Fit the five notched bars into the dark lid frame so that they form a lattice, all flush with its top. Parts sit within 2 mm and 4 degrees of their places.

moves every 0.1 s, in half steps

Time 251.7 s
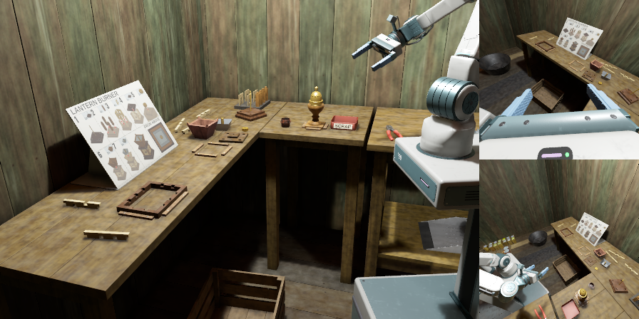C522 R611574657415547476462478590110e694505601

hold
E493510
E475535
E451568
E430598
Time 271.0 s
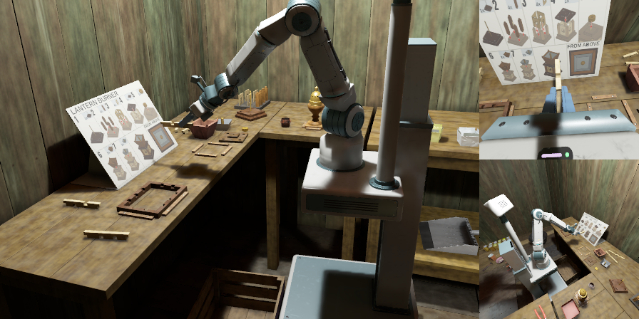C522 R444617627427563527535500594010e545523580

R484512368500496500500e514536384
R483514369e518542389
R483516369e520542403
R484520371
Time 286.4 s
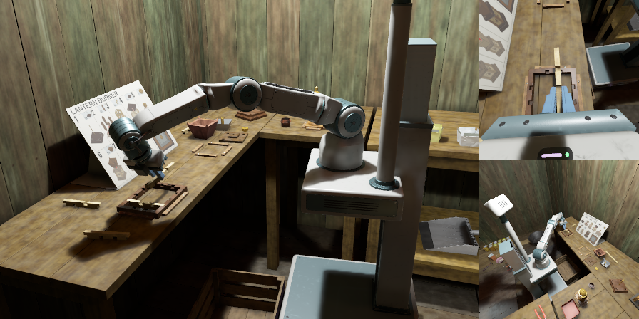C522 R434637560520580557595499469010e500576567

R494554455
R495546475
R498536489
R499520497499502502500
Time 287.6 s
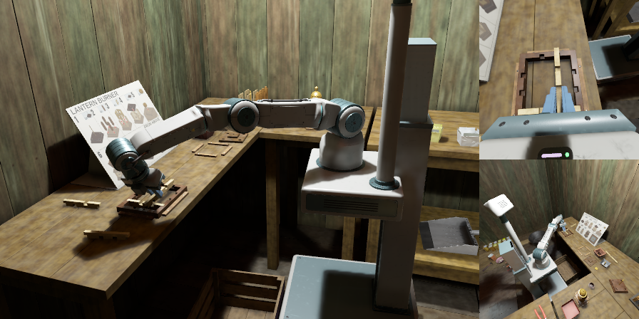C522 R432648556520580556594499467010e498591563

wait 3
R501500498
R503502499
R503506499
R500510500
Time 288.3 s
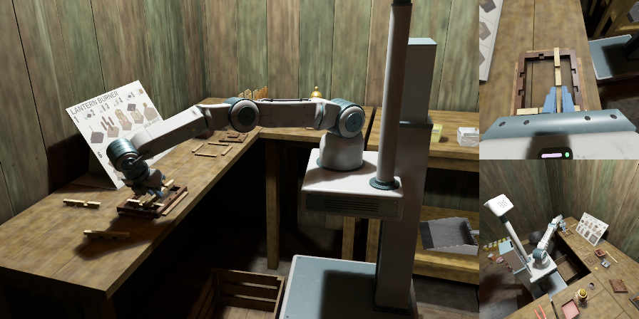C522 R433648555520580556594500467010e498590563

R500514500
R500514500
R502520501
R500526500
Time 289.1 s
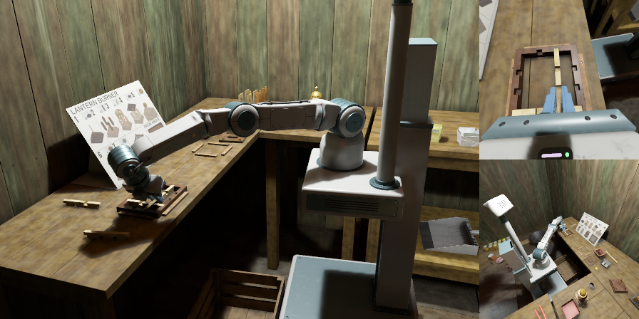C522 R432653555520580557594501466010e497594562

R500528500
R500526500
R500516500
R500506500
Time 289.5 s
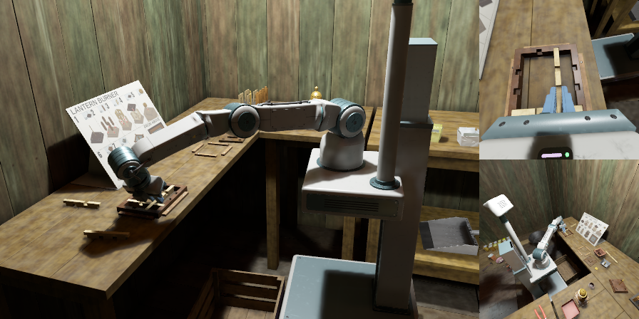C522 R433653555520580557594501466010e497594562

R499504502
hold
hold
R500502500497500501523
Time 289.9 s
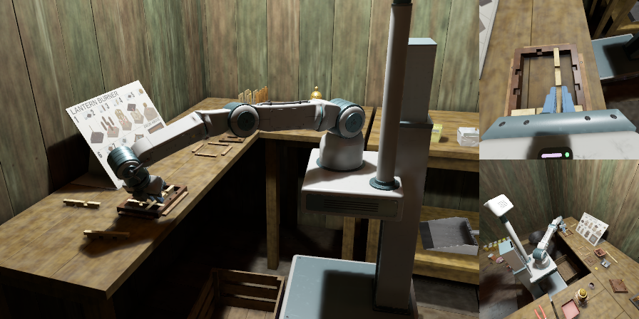C522 R433653555520580557594500467011e497594562

R502496501
R507474505
R516452508498496499500
R527444511500478500500e529386510
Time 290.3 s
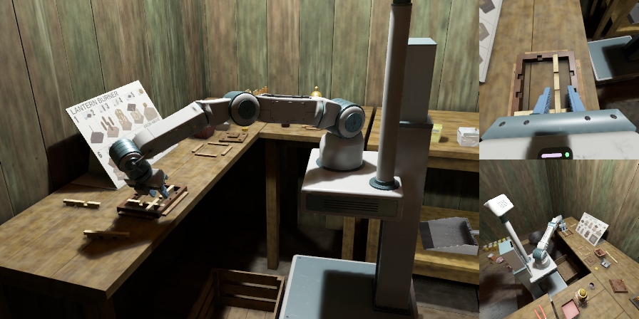C522 R435647556519580557595499469033e498586564

R533448515502460501500
R525452512503444499500
R508458510503434499500
R478468500503428499500
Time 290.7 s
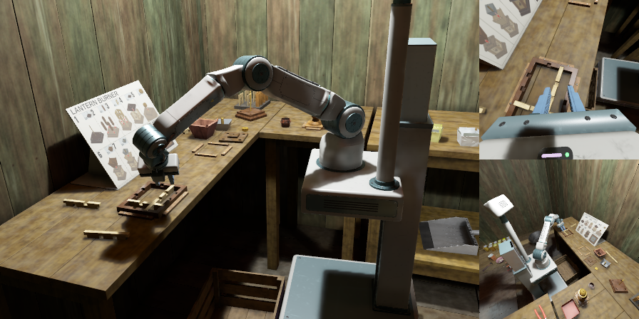C522 R438638559494579561600500510033e508561567

R452474492503426502500
R431482484503426502500
R423484479503426502500
R419486474502426504500
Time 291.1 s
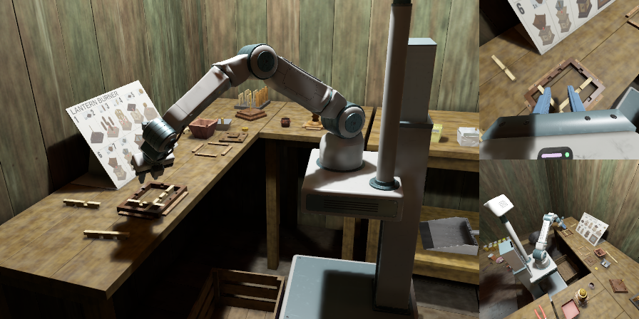C522 R424634555462577552581500559033e512554570

R415488471502428504500
R417492472501432503500
R419494474501436503500
R426498476499444504500
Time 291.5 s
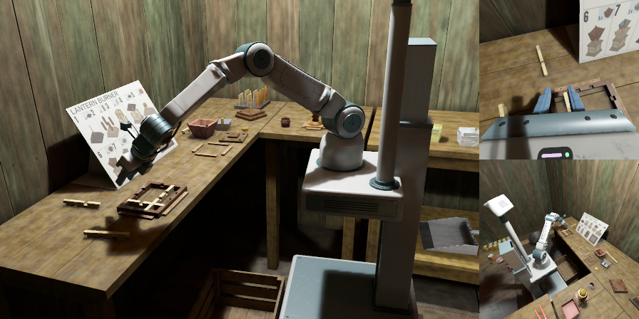C522 R408632549441575530545499589033e510553575

R436504480498454503500
R450510488498468503500
R461514497499482502500
R477512499
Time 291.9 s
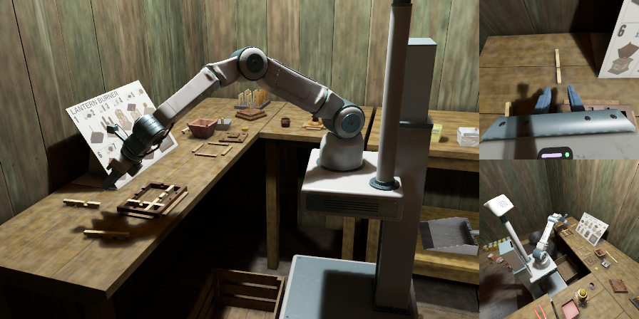C522 R398634547436575517526500597033e505557580

R488506499
hold
hold
R487510505
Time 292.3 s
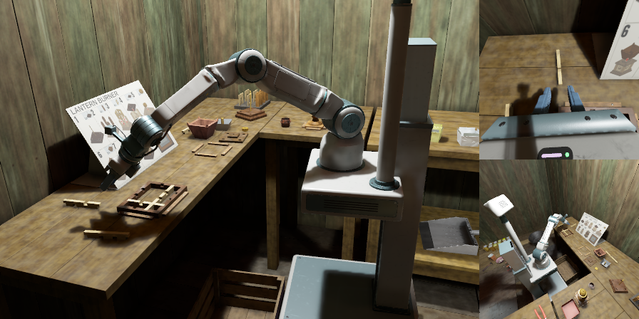C522 R397634547436574517526500597033e504559580

R469522510
R454534514
R451540515
R451542515499498502500
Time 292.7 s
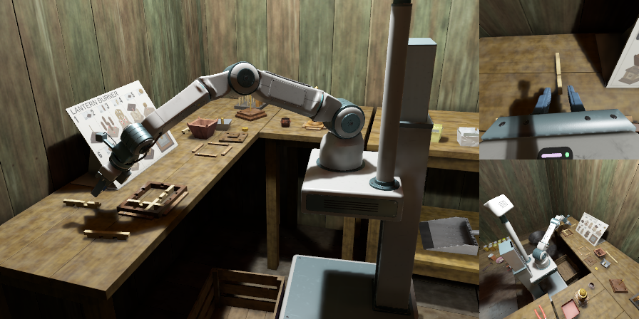C522 R388641550436575517526500597033e499568580

R455546513
R463544511
R473540508
R485532504
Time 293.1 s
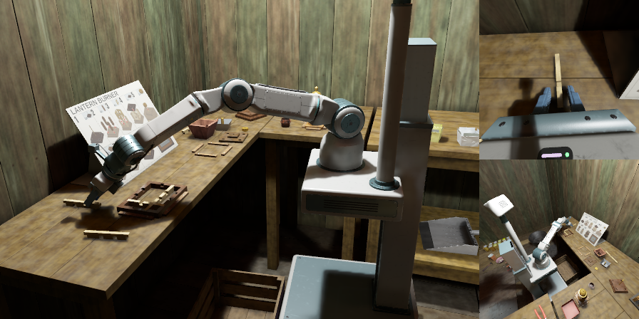C522 R381650552435574517525500597033e494580580

R493524503
hold
R500504500
hold
hold
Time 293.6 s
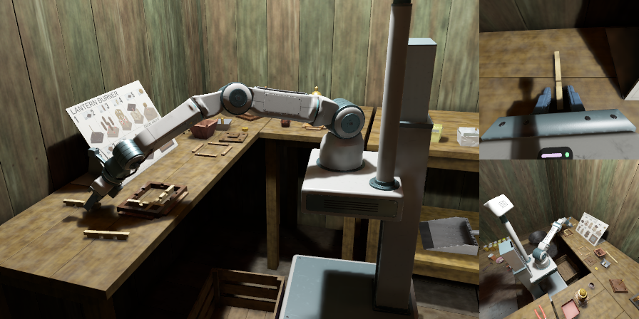C522 R380652552435574517525500597033e494583579

R500500500500500500467
hold
hold
hold
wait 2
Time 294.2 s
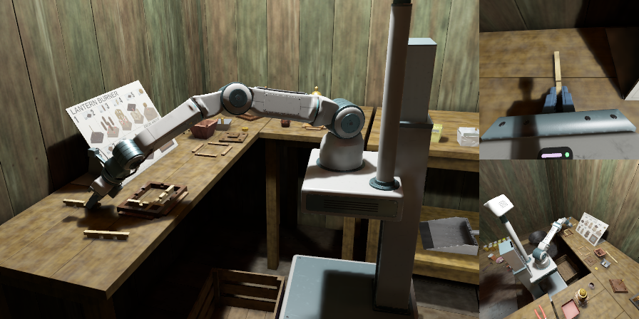C522 R380652552435574517525500597010e494583579

R505476506
R513450516500498500500
R535434538500486500500
R556440560500470500500e544368574
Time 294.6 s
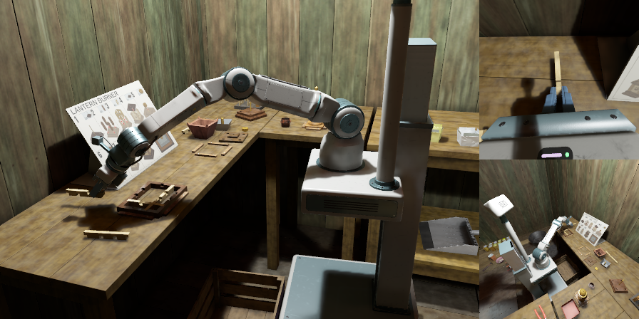C522 R385643557434574513519500598010e496573584

R576452576500452500500e557362604
R586464583498440499500e559386630
R582480575498438499500e552424637
R573488564498444499500e542464645
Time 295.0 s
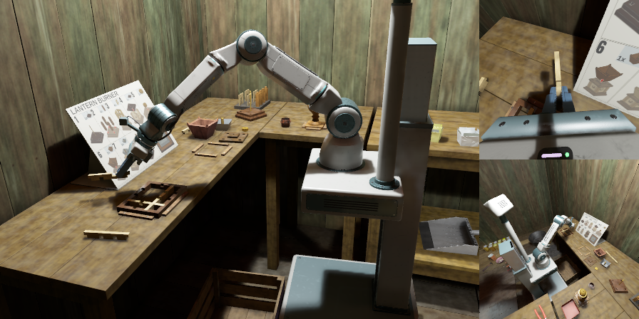C522 R402637573434574487480500598010e508549607

R567494555498446499500e534500663
R564494556498446499500e533534687
R564494558497446501500e536568696
R568496561497442501500
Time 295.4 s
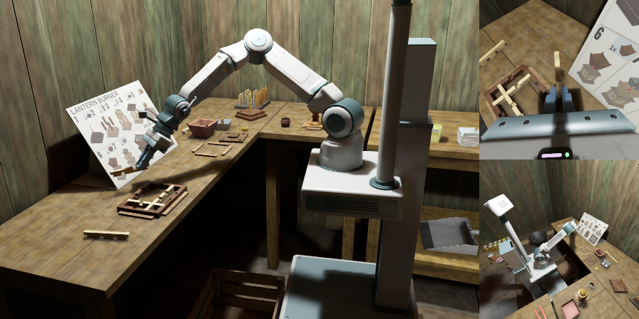C522 R415637584444575464446499584010e515553641

R580500571497436501500
R587502581497428501500
R594510586496424502500
R591518584496426502500
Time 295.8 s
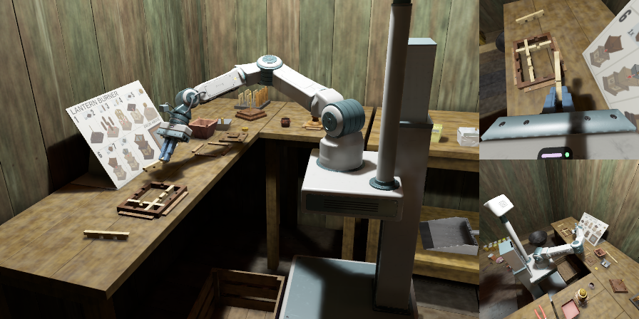C522 R434639600468575442412499548010e526581675

R585526577497434501500
R573534567499440502500
R559540555500450500500
R543542539500462500500
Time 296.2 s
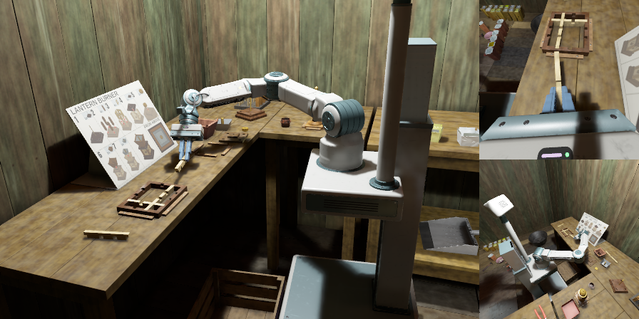C522 R448646613492575434401499511010e534598684

R526540522498478499500
R510536510498490499500
R502526504
R500516500
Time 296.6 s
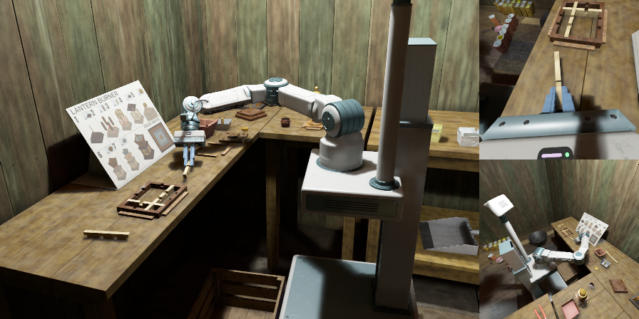C522 R450652615497574433400500504010e534604685

hold
hold
hold
R500498500500500500523
R500494500
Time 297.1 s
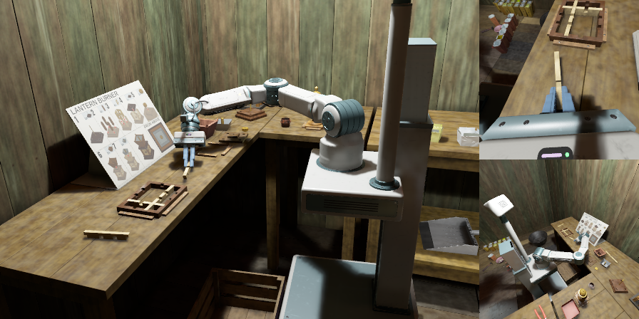C522 R450653615497574433400500504010e534604685

R501474498
R499454494500504500500
R495450489503526499500
R491462484503548499500
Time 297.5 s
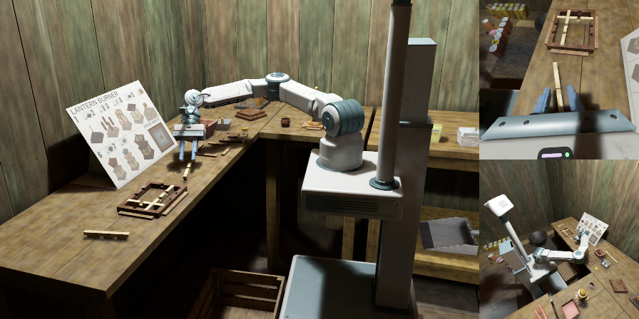C522 R449645613489575435401500516033e535599685

R490472483501564498500
R488476482501570498500
R489478480501572498500e532370478
R491482482501570498500e517340446
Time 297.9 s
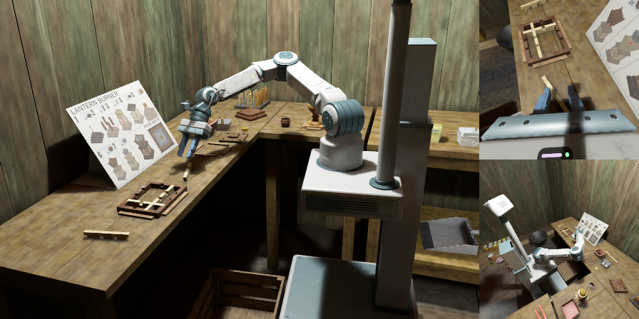C522 R447640609460576448420500560033e543579685

R490486483501566498500e503334417
R490490486501560498500e492342391
R493492488500550500500e489364381
R496492492500534500500e490398394
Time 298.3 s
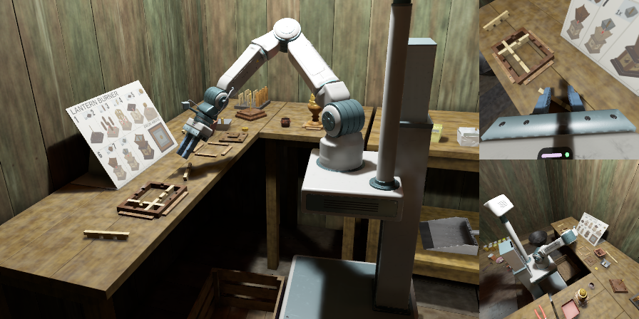C522 R446638607444576467449499586033e542548664

R499496494500524500500e492428409
R498498499501520498500e489438410
R502504494499518497500
R500506493501518496500
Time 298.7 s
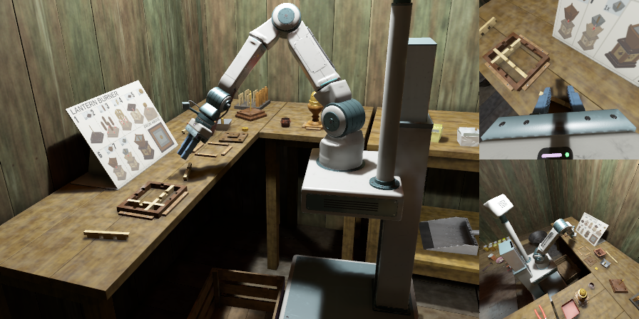C522 R446638606441576475461500592033e540533644

R498496496501518498500
R497492501502518501500
R499492502502520501500
R499498497501528498500
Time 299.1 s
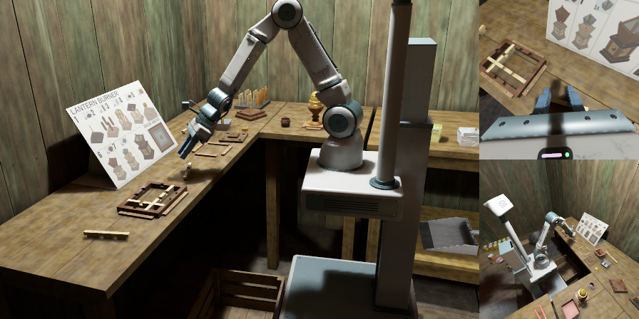C522 R445637605438576483474500597033e538526621

R498496496501534498500
R498494492503536499500
R499494494503536499500
R501496496501536498500
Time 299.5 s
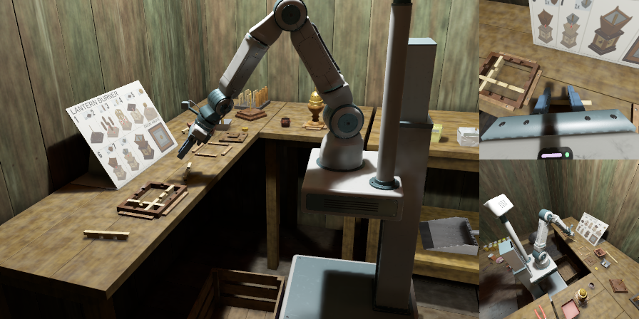C522 R445635604436577499499500600033e538523601

R501496496501538498500
R500496493501538498500
R502494489501540498500
R501494491501546498500
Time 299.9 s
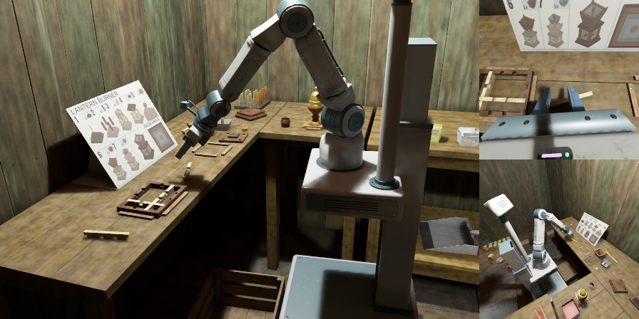C522 R445634602439578516527501596033e540525582

R502492489503550499500
R503492485503558499500
R506490485502566501500
R505490482500570500500
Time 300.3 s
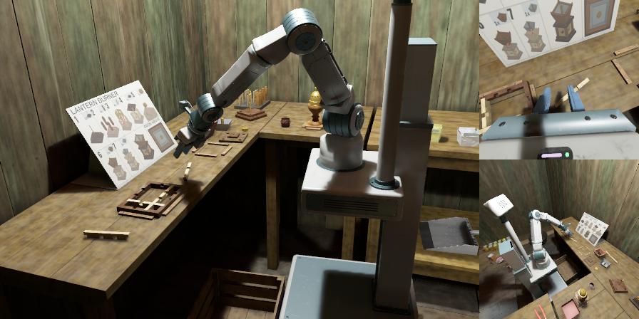C522 R446633599452578540564500577033e542533560

R508492481501572498500
R508494481499572497500
R509498480498572499500
R510498482500566500500
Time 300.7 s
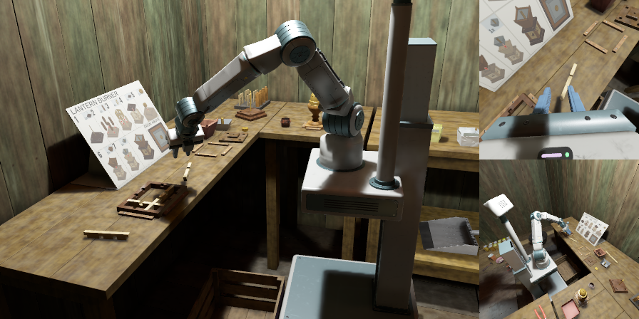C522 R447631595478579558593500536033e537540554

R511500483500560500500
R509502487498552499500
R507504493498544499500
R506508502498530499500
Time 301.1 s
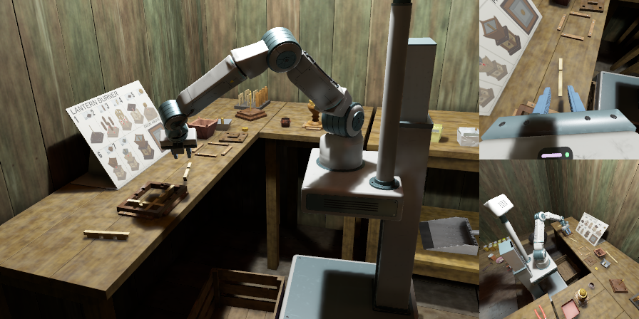C522 R449632593499579562600500501033e528544558

R504514505500518500500
R503512507500510500500
hold
hold
